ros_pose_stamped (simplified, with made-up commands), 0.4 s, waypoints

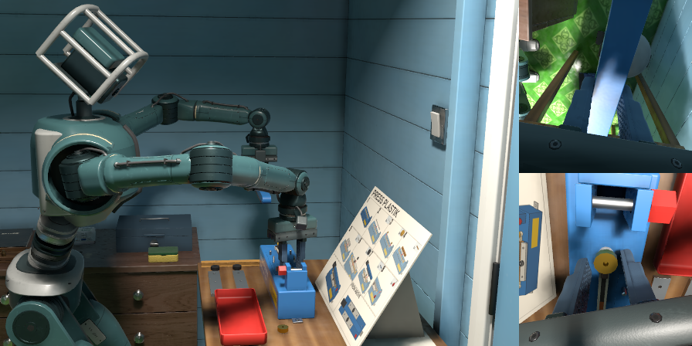R 525 -174 901, 1 0 -100, -96 -30 -1, 33. L 519 406 972, 0 -1 -100, 100 -1 0, 25. Base. Camera 230 -1763 1477, 13 97 -21, 99 -13 2
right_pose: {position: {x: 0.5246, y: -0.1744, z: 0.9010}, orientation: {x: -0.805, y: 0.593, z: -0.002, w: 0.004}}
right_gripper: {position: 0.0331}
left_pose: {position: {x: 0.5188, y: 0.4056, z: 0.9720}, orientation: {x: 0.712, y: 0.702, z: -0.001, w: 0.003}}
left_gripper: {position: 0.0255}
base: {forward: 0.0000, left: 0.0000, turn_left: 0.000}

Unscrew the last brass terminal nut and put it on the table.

right_pose: {position: {x: 0.5241, y: -0.1745, z: 0.9016}, orientation: {x: -0.773, y: 0.634, z: -0.003, w: 0.003}}
right_gripper: {position: 0.0001}
left_pose: {position: {x: 0.5194, y: 0.4053, z: 0.9732}, orientation: {x: 0.712, y: 0.702, z: -0.004, w: 0.002}}
left_gripper: {position: 0.0001}
base: {forward: 0.0004, left: 0.0001, turn_left: 0.000}
